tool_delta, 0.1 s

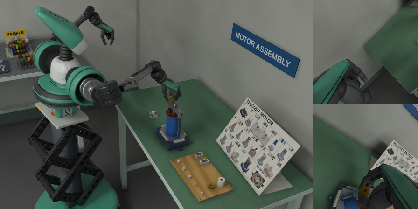R 103 926 1497, -2 100 -1, 98 2 18, 17, tips 16 30 123, 24 61 125, 6 64 125, -9 40 60, -21 40 54. L -276 823 1971, -1 100 0, -97 -1 -26, 8, tips 15 -31 124, 15 -63 126, 7 -44 74, -10 -40 66, -22 -39 59. Base. Camera 1161, 2 54 84, 100 -3 0

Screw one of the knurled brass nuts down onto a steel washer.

R496500501500500552485t500513496i498491497m500490496r499500498l500500499 L501500500500500500499t500500500i500501499m500500500r500500500l500500499 B500500500
